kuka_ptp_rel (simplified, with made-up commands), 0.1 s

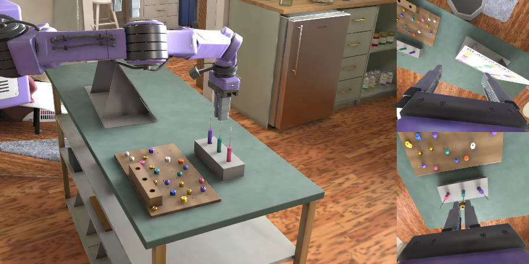R joints 103 48 64 71 -49 -91 60, 630 -358 169, 0 0 -100, 23 97 0, 14. L joints 148 -1 36 72 9 -95 63, 562 43 402, 0 0 -100, 0 100 0, 94. Torso joints 802. Base. Camera -214 -1242 721, 58 68 -45, 77 -64 4

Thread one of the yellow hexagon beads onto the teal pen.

R: PTP_REL {A1 -1.15, A2 -0.36, A3 0.39, A4 -0.93, A5 -0.43, A6 0.61, A7 -0.65}
R: GRIP(10.2)
L: PTP_REL {A1 -0.42, A2 -0.26, A3 -0.02, A4 -0.69, A5 0.16, A6 -0.37, A7 0.07}
